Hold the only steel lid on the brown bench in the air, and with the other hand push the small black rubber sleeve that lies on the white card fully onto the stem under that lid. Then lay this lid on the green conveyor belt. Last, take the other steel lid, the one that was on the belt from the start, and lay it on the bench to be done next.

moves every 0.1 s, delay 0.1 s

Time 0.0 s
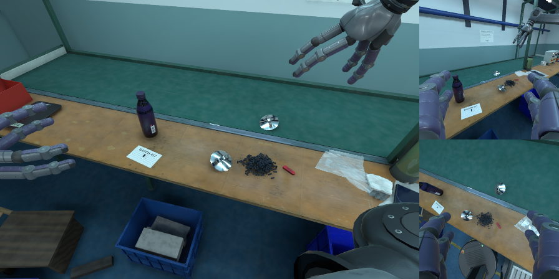C544 R578566381476591534597520516151t522413676i522587676m478587676r478413676e634528261 L412581331575511566566503425151t522588676i522412676m478412676r478588676e396629203

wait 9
R499501500t500501500i500499500m500499500r500501500 Lt500499500i500501500m500501500r500499500
R496505499499502501500t500509500i500491500m500491500r500509500 L500503503498499502500t500491500i500509500m500509500r500491500
R492510499499504501500t500512500i500488500m500488500r500512500 L500506507495499504500t500488500i500512500m500512500r500488500
R489513499499505502500t500510500i500489500m500489500r500511500 L499508509493498505500t500489500i500511500m500511500r500489500
R486515498498506503500t500507499i500490499m500490499r500510499 L498511511492498506500t500493500i500511500m500511500r500489500
R485518497498508503500t500505500i500489500m500489500r500511500 L499513513491498507500t500495500i500511500m500511500r500489500
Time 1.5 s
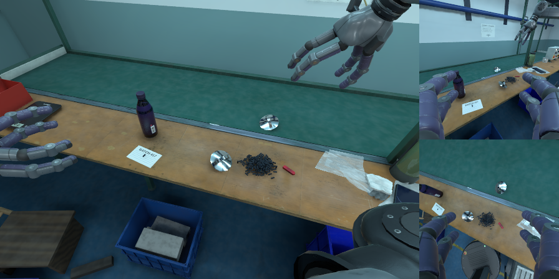C544 R575569380476591534597522511131t522424676i522575676m478575676r478425676e633527262 L412584334573519566567502426132t522575676i522425676m478425676r478575676e393626204

R483521498498509503500t500505500i500489500m500489500r500511500 L500513514490497508500t500495500i500511500m500511500r500489500
R481523498497509503500t500507500i500488500m500488500r500512500 L500514515490496508500t500494500i500511500m500511500r500489500
R480524497497509504500t500508500i500489500m500489500r500511500 L499514515490497508500t500493500i500511500m500511500r500489500
R479525497497509504500t500509500i500489500m500489500r500511500 L499515515489497509500t500492500i500511500m500511500r500489500
R479524497497510504500t500509500i500488500m500488500r500512500 L499514515489497509500t500491500i500512500m500512500r500488500
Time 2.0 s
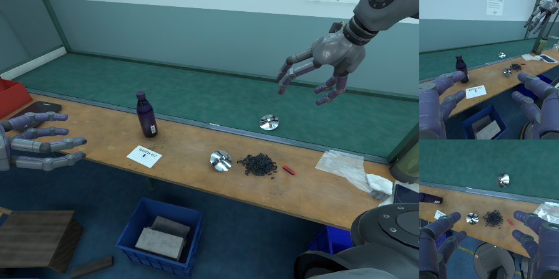C544 R565581379476591534596528494103t522435676i522558676m478558676r478442676e633526264 L412592341566540564570498429105t522566676i522442676m478442676r478558676e384619209

R479524497497510504500t500509500i500488500m500488500r500512500 L499515516489496509500t500491500i500512496m500512496r500488496
R479524497498509504500t500509500i500488500m500488500r500512500 L499515516489496509500t500491500i500512490m500512490r500488490
R480525497498509503500t500509500i500488500m500488500r500512500 L500515515489497509500t500491500i500513482m500513482r500487482
R480525497497510504500t500511500i500490500m500490500r500510500 L500514516489497509500t500490497i500511484m500511484r500489484
R479525497497510504500t500512500i500495500m500495500r500505500 L500514516489497509500t500488490i500510491m500510491r500490491
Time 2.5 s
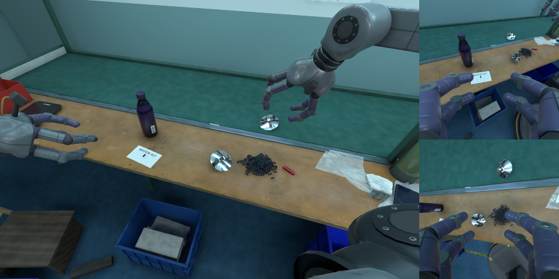C544 R553596377476591533590534472067t522451676i522538676m478538676r478462676e631524271 L411602351552565555575495435065t522549676i522465662m478465662r478535662e378608222

R480524497497510504500t500512500i500497500m500497500r500503500 L500515516490497508500t500488484i500510497m500510497r500490497
R479524497497510504500t500502500i500495499m500495499r500505499 L500515516490497508500t500488484i500513499m500513499r500487499
R479524497498510504500t500508498i500483496m500483496r500517496 L499515516489496509500t500490490m500507500
R479524497498509503500t500502499i500498499m500498499r500502499 L500514516489496509500t500492496i500505500m500505500r500495500
R480524497497509503500t500511498i500491498m500491498r500509498 L500515516489497509500t500494499i500503500m500503500r500497500
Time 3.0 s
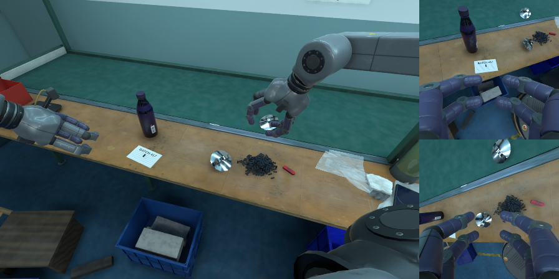C544 R542609375476591532581538455046t522463676i522528675m478528675r478472675e630525279 L410611359539581544580494440032t522531657i522480656m478479656r478520656e378602234

R480524497497510504500t500501501i500508502m500508502r500492502 L500515517489497509500t500495500m500503500
R480524498498510504500i500507502m500507502r500493502 L500515517490497509500t500492500e512488530
R481522497498509504500 L501515516490497509500
R483521497497508503500 L501515516490497509500t500498500
R484519498498507503500 L500514515490497508500t500499499i500503499m500504499r500497499
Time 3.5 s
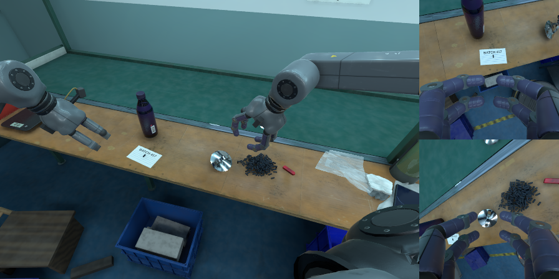C544 R531623374475592532568540438045t522468676i522532676m478532676r478468676e628533293 L410621368522594525584495446017t522519656i522483656m478482656r478517656e385593253

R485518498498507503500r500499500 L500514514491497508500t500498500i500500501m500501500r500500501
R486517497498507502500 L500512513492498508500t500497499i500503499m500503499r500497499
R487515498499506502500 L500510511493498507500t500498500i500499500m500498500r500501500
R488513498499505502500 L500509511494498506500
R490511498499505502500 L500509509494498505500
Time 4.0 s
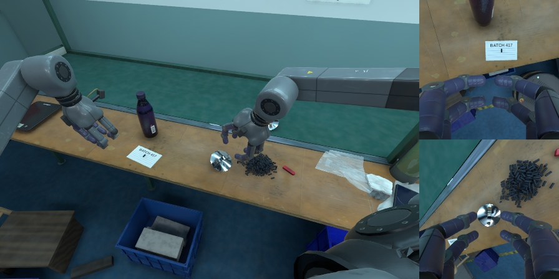C544 R523632373475592531558540429046t522467676i522532676m478532676r478467676e627542299 L409627374509599511587498450013t522517655i522485655m478485655r478515655e391586264

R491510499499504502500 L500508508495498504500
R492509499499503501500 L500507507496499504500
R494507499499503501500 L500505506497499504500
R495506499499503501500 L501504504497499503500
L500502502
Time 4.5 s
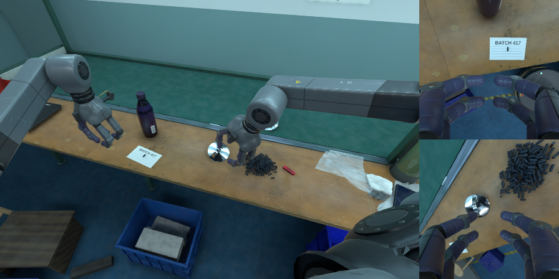C544 R519638372475592531551540424046t522467676i522532676m478532676r478467676e626551304 L409632378501600501588500453015t522517656i522483656m478483656r478517656e400580273

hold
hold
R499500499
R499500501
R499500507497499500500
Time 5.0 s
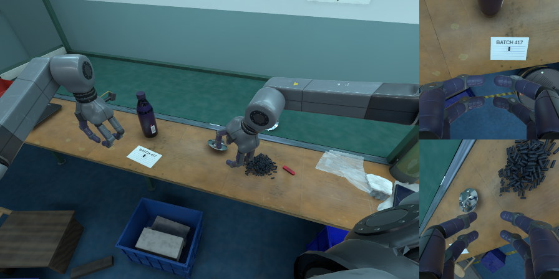C544 R518639372475592531550540423046t522467676i522532676m478532676r478467676e626552304 L408632379500600500588500453015t522517656i522483656m478483656r478517656e401580274

R500500515493498500500
R499501525490496501500
R498501532487495501500
R497502535485494500500
R497502536485494500500
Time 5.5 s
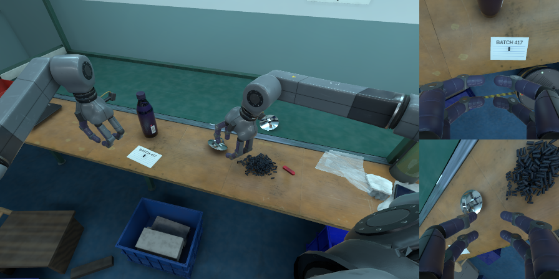C544 R517639382473595516554528421046t522467676i522532676m478532676r478467676e621568310 L408632379500600500588500453015t522517656i522483656m478483656r478517656e400580274

R497502534485494501500
R497501531486495500500
R497501528488495500500
R497501525490496500500
R498501521492497499500
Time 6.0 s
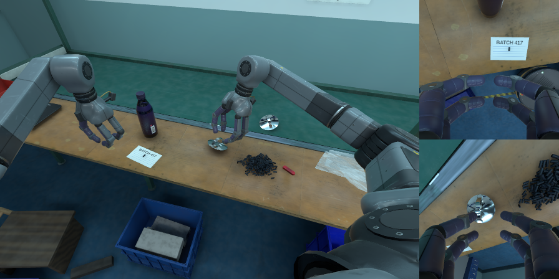C544 R516640398471595485563507423046t522467676i522532676m478532676r478467676e599589325 L408632379500600500588500453015t522517656i522483656m478483656r478517656e400580273

R499501518494497499500
R500500515495498500500
R500500511497499500500
R499500505499499499500
R500500501500500499500
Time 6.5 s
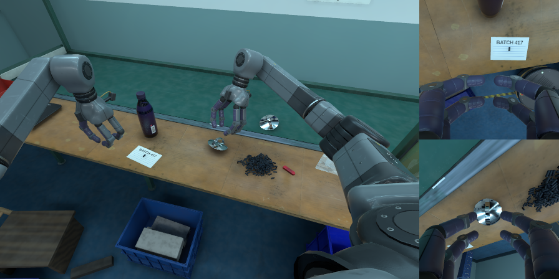C544 R515640407472591471567497426046t522467676i522532676m478532676r478467676e583589334 L408632379500600500588500453015t522517656i522483656m478483656r478517656e400580273

hold
hold
R498507498t500504500i500495500m500495500r500505500
R496514497t500507500i500493500m500493500r500507500
R494519495501501500500t500506499i500490498m500490498r500510498
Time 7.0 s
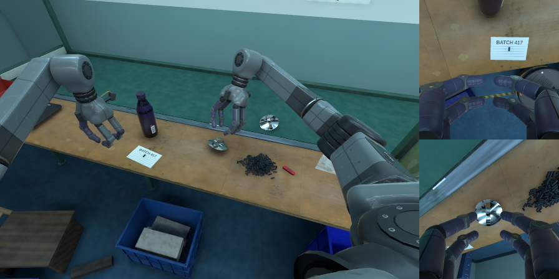C544 R514642407473592471567496426041t522470676i522530676m478530676r478469676e583590333 L408632379500600500588500453015t522517656i522483656m478483656r478517656e400580274

R493519495t500502500i500497500m500497500r500503500
R494518494t500504500i500496500m500496500r500504500
R495515495
R496513496t500502499i500496499m500496499r500504499
R497510497t500510496i500484494m500484494r500516494
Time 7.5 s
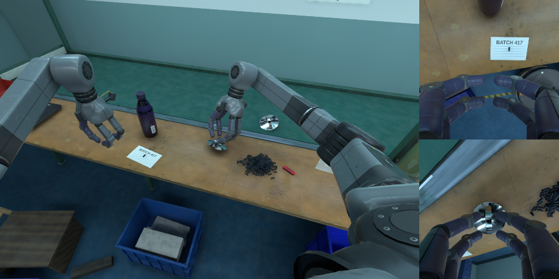C544 R511652404473592472567497425026t522477675i522522676m478522676r478477676e584594332 L408632379500600500588500453015t522517656i522483656m478483656r478517656e401580274

R499505498t500501501i500500501m500500501r500500501
Rt500503500i500495499m500495499r500505499
Rt500496502i500508503m500508503r500493503
Rm500505501
hold
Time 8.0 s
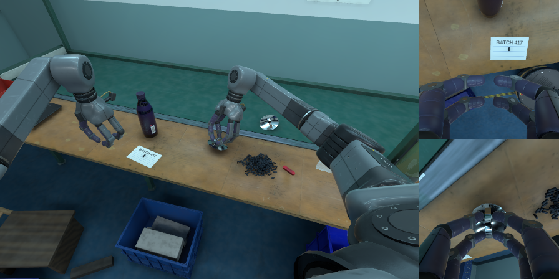C544 R511654404472592472567497425017t522481675i522517674m478517674r478483674e584594331 L408632379500600500588500453015t522517656i522483656m478483656r478517656e400580274

Rr500498500
hold
hold
Rt500507500i500492500m500493500r500508500
Rt500501500i500498500m500498500r500502500
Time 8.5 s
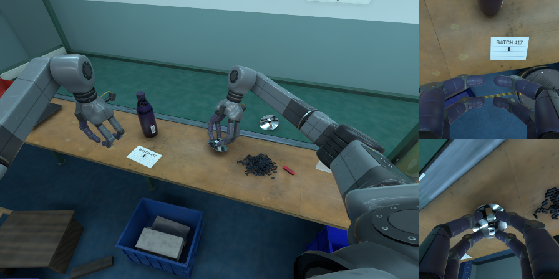C544 R511654404472592472567497425024t522479676i522522676m478522676r478478676e584594331 L408632379500600500588500453015t522517656i522483656m478483656r478517656e400580274

Rt500504499i500493498m500493498r500507498
Rt500504500i500495500m500496500r500505500
Rt500504501r500504501
Rt500503501i500497501m500498501r500503501
Rt500501500i500499500m500499500r500501500
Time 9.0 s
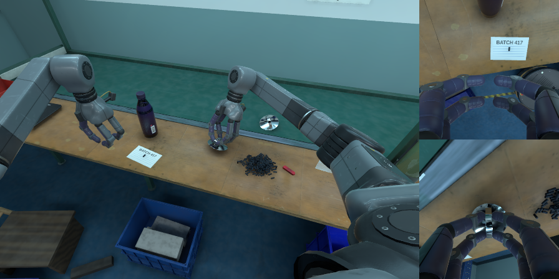C544 R511654404472592472567497425011t522485676i522515676m478515676r478485676e584594331 L408632379500600500588500453015t522517656i522483656m478483656r478517656e400580274

Rt500504498i500494497m500495498r500505497
Rt500507497i500489495m500490496r500510496
Rt500508496i500488495m500489495r500511495
hold
hold
Rm500494498r500506498
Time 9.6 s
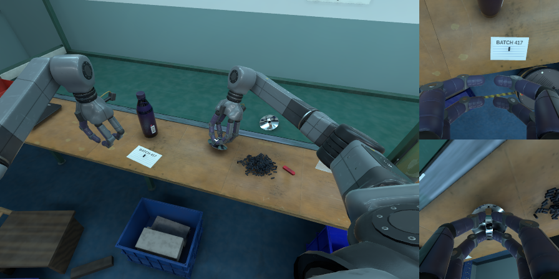C544 R511654404472592472567497425007t522486675i522513675m478511674r478490674e584594331 L408632379500600500588500453015t522517656i522483656m478483656r478517656e400580274

hold
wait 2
R499501499
R498502499
R498503499
R499503498
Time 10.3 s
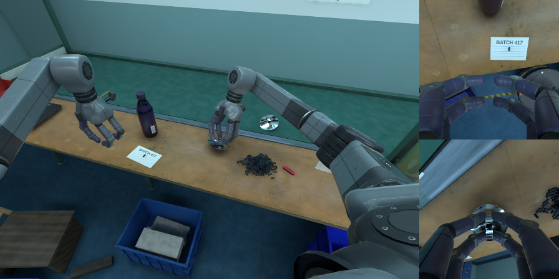C544 R510655403472592472567497425007t522487675i522513675m478511674r478490674e584594331 L408632379500600500588500453015t522517656i522483656m478483656r478517656e400580274

R499503498
R499503499
R499503499
R499503499
hold
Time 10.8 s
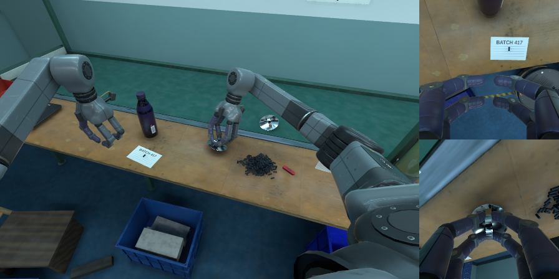C544 R510655403472592472567497425005t522487675i522511675m478511674r478490674e584595331 L408632379500600500588500453015t522517656i522483656m478483656r478517656e400580274

hold
R501492500 L504503501
R503480501 L507507502
R504464503500499501500 L508508501
R503454501500498503500 L509507501
R495451497502496507500 L511508501
R486455493504492511500 L512511501
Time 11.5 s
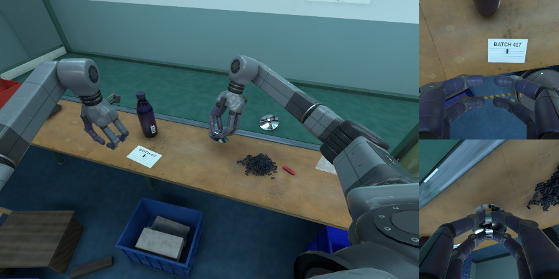C544 R511639403470591472568500427005t522487675i522511675m478511674r478490674e587590332 L413636380500600500588500453015t522517656i522483656m478483656r478517656e403582275

R479462490504490514500 L513513502
R477467489504490515500 L513513502
R476471488504490515500 L513512502
R476472487504490515500 L512510501
R475472487504490515500 L511510501
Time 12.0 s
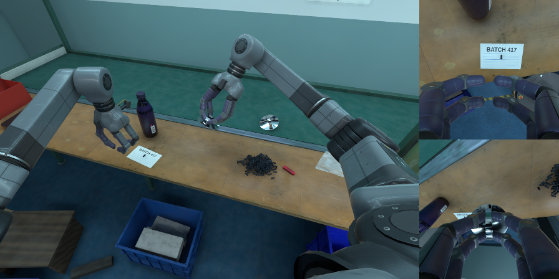C544 R500621398454584473577523440005t522487675i522511675m478511674r478490674e589590331 L419642380500600500588500453015t522517656i522483656m478483656r478517656e406584275

R475472488505490515500 L510510501
R477474489505490515500 L509509501
R478475490504491514500 L508508501
R480477490503492513500 L508507501
R483479492503493511500 L508507501
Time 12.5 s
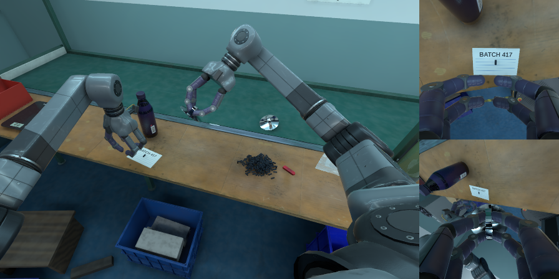C544 R486606391438572470577548457005t522487675i522511675m478511674r478490674e587593331 L424647381500600500588500453015t522517656i522483656m478483656r478517656e408585276

R485483493503494509500 L507506501
R487486494502495508500 L505504501
R490489495502496507500 L504504501
R493492496501497505500 L504504500
R496496498
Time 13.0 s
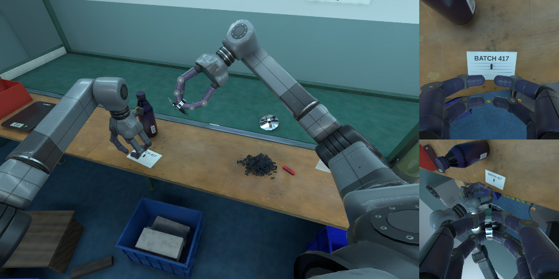C544 R478596387429562465571563469005t522487675i522511675m478511674r478490674e583595331 L428651382500600500588500453015t522517656i522483656m478483656r478517656e411587277

R499498499500499501500
hold
hold
L501508500500499499500
R500500500 L502516500e505509499
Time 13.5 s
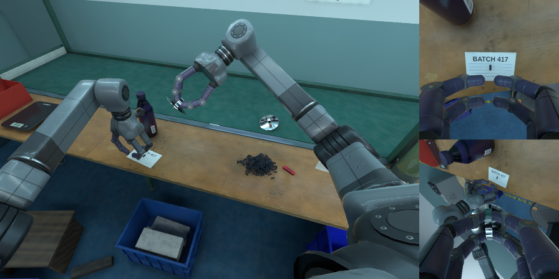C544 R477595387429561464570564470005t522487675i522511675m478511674r478490674e582595331 L428651382500600500588500453015t522517656i522483656m478483656r478517656e411587277

L502519500500499500500
L502518500501499500500
L501515500
L500512499
L500506500
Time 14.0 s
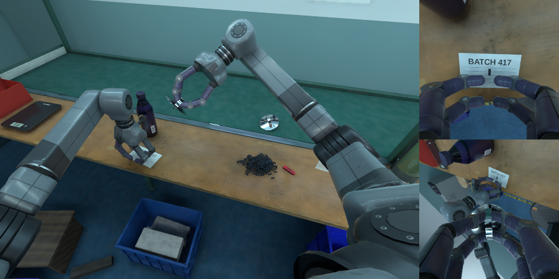C544 R477595387429561464570564470005t522487675i522511675m478511674r478490674e582595331 L429660382500600500589500455015t522517656i522483656m478483656r478517656e413590277

hold
hold
hold
hold
L500502500
L501504501
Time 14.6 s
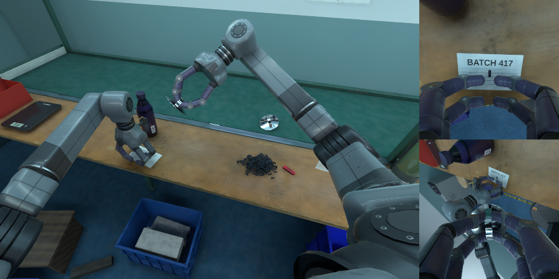C544 R477595387429561464570564470005t522487675i522511675m478511674r478490674e582595332 L429662382501600501589500455015t522517656i522483656m478483656r478517656e413591277

L501504501
L500503500
L500503500
L500504500
L500504500
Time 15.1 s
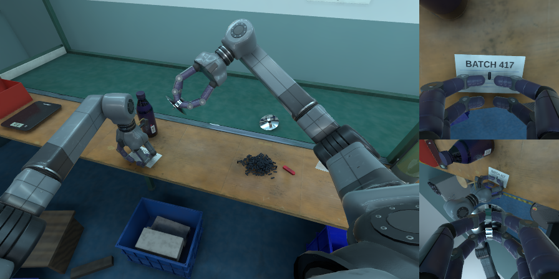C544 R477595387429561464570564470005t522487675i522511675m478511674r478490674e582595332 L430664383501600500589500455015t522517656i522483656m478483656r478517656e414591277

Ri499490496m499494498r499505499 L500504500
L500503500
L500503499
L500505499t500501501i500499501
L500506500
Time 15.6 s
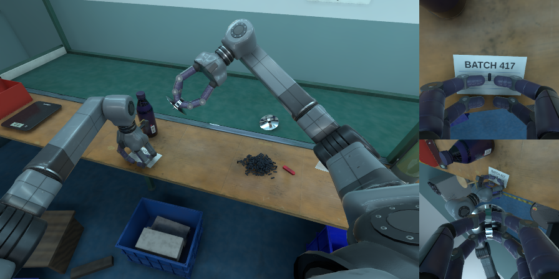C544 R477595387429561464570564470005t522487675i522511675m478512674r478490675e582595332 L429665383501600501589500455014t522517655i522483655m478483656r478517656e414591277

L500500500
hold
hold
Lt500501501i500499501
hold
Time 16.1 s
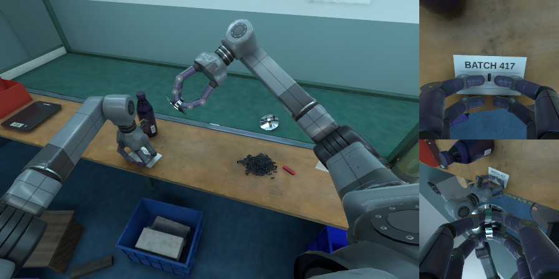C544 R477595387429561464570564470005t522487675i522511675m478512674r478490675e582595332 L430665383501600501589500455015t522517656i522483656m478483656r478517656e414591277

hold
L499500499
L499499499
L499499498i500499501
hold
L499501499i500501500
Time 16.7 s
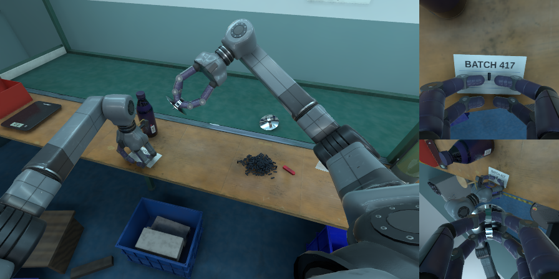C544 R477595387429561464570564470005t522487675i522511675m478512674r478490675e582595331 L429665382501600501589500455016t522518656i522482656m478483656r478517656e414591277

L500502500t500500499
hold
Lt500499500
hold
L499501499i500499500
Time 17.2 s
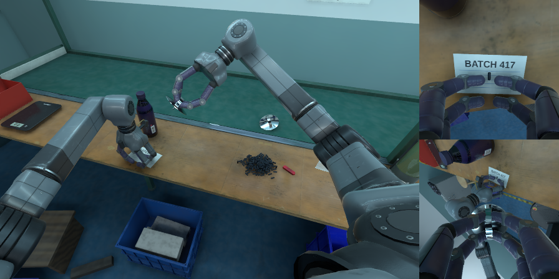C544 R477595387429561464570564470005t522487675i522511675m478512674r478490675e582595332 L429665382500600501589500455015t522517656i522483656m478483656r478517656e414591277

hold
hold
Lt500496500i500504500m500505500r500495500
L500501500
Lt500496500i500504500m500505500r500495500
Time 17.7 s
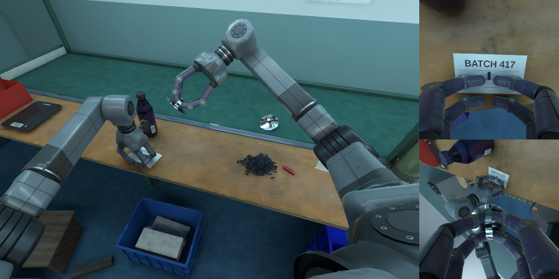C544 R477595387429561464570564470005t522487675i522511675m478512674r478490675e582595332 L429665382501600501589500455010t522515655i522485655m478485656r478515656e414592277

Lt500497500i500504500m500505500r500495500
Lt500497500i500504500m500505500r500495500
Lt500497501i500504501m500505500r500495500
Lt500497501i500504501m500504500
Rt501507497i499490495m499493497r499505498 Lt500501501i500501501
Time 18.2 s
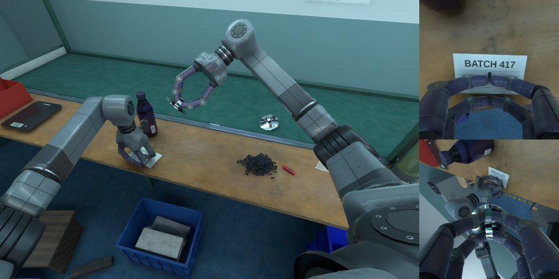C544 R477595387429561464570564470005t522487675i522511675m478512674r478490675e582595332 L429665382501600501589500455000t522509656i522490656m478491656r478508656e414592277

Ri499490495m499493497r499505498 Lt500499498i500503497m500504497r500496497
Ri499490495m499493497r499505498 Li500504497m500505497r500495497
Ri499490496m499493497r499505498 Lt500497499i500504498m500505497r500494497
Ri499491496m499494498r499505498 Lt500497499i500505498m500506497r500494497
Lt500496499r500493497
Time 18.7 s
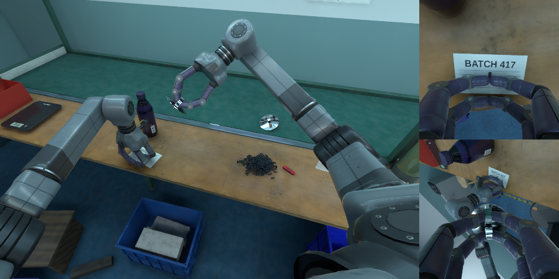C544 R477595387429561464570564470004t522487675i522511674m478511674r478490674e582595332 L429665382501600501589500455000t522509655i522491655m478492656r478507656e414591277

Lt500496498i500506497m500507496r500493496
Li500507497m500508496r500492496
L500498500t500495497i500508496m500509495r500491495
L500489499i500509495
L501477499501501499500t500494496i500510494m500510494r500490494
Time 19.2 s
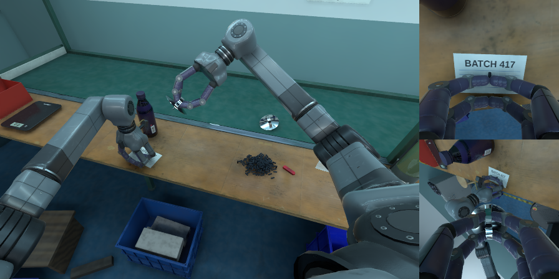C544 R477595387429561464570564470005t522487675i522511674m478511674r478490674e582595331 L429663382500600500589500455000t522509655i522491656m478493656r478507656e413591276

L506467498504504497500m500511494r500489494
L511463496507508495500t500493496i500511493m500512493r500488493
L514466495509510493500i500512493
L517470494510512492500t500492495i500513492m500513492r500487492
L518472494511512491500e485514483
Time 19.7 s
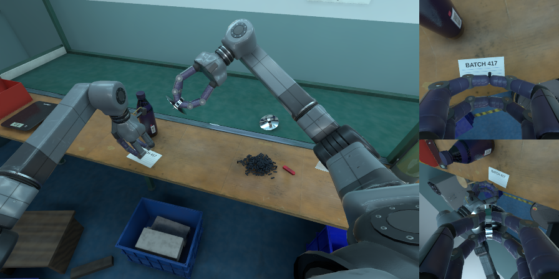C544 R477595387429561464570564470005t522487675i522511674m478511674r478490674e582595332 L435647381509599512583499444000t522509655i522491656m478493656r478507656e404592271

L517472494511512491500t500491495i500514491m500515491r500486491
L517472495511512491500
L517472495511513491500t500491494i500516490m500516490r500484490
L517474494511513492500
L517473495511512492500t500490493i500517489m500517489r500483489
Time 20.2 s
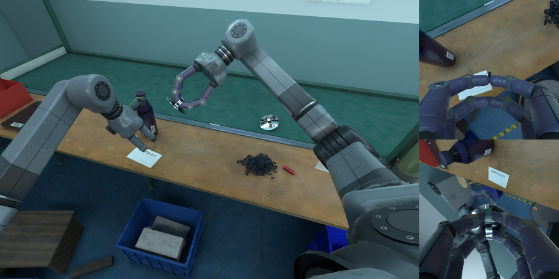C544 R477595387429561464570564470005t522487675i522511674m478511674r478490674e582595331 L446629378531590530565503424000t522508656i522491656m478493656r478507656e396599261

L517475495510511491500t500489493i500518488m500518488r500482488
L517475497510511492500
L518475499508509494500t500488492i500519487m500519487r500481487e505507499
L520476502506507495500i500520486m500520487r500480487e508503505
L521480505503504497500
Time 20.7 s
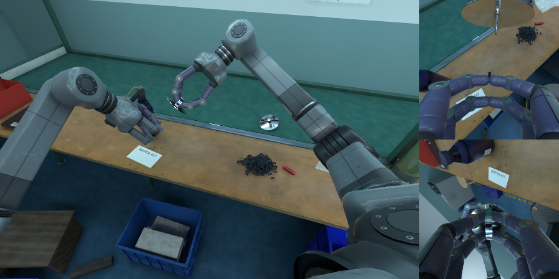C544 R477595387429561464570564470005t522487675i522511674m478511674r478490674e583595332 L455616377546581537552509415000t522508656i522491656m478493655r478506655e396602258

L518484507t500487491i500521485m500520486r500480486
L514487507501500499500
L510491505
L505495502500500500500
Ri499491497m499493497r499505498
